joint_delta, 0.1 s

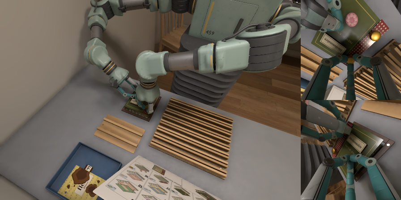R joints 70 69 -88 103 -70 67 -98, 418 -243 48, -5 74 -67, 5 -67 -75, 0, tips 0 -10 146, 7 1 145, -6 1 145. L joints 100 -15 -115 71 -93 80 -139, 460 -161 52, 0 -1 -100, -96 28 0, 13, tips 0 14 145, 10 -11 145, -13 -9 145. Torso joints 314. Base. Camera 770 4 588, -53 -26 -81, -47 88 2

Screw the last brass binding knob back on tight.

R498498499498499500499500t500503498i497501500m502503499 L499500498498499500491520t499469477i471533467m541513467 B500500500
